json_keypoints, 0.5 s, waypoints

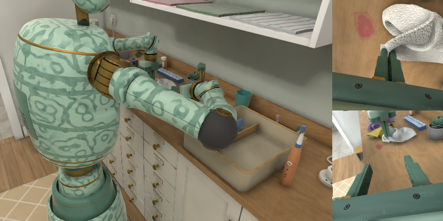R 413 -131 173, 19 93 -31, 98 -20 1, 59. L 473 184 66, -1 -6 -100, 100 7 -1, 3. Base. Camera -200 -855 600, 52 70 -49, 81 -58 3
{"right": {"points": [389.7, -242.8, 210.4, 374.1, -123.0, 173.1, 451.9, -139.0, 173.8]}, "left": {"points": [473.6, 191.8, 185.4, 484.3, 185.2, 65.5, 461.2, 183.7, 65.7]}, "base": [0.0, 0.0, 0.000]}

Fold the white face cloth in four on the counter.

{"right": {"points": [389.6, -242.7, 210.3, 373.9, -122.9, 173.0, 451.8, -138.9, 173.6]}, "left": {"points": [459.4, 208.4, 258.6, 469.3, 179.8, 142.0, 447.5, 179.3, 142.3]}}
